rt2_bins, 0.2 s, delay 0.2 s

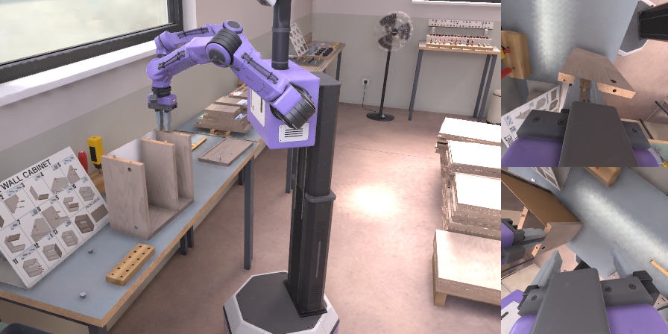R 463 -274 1172, 20 37 -91, 23 -92 -32, 94. L 465 -88 1100, 0 0 -100, -84 54 0, 19. Base. Camera 538 1508 1663, -22 -88 -42, -97 24 1

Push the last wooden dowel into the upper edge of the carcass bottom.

0 128 128 128 128 128 128 0 128 128 132 128 128 128 203 128 128 128
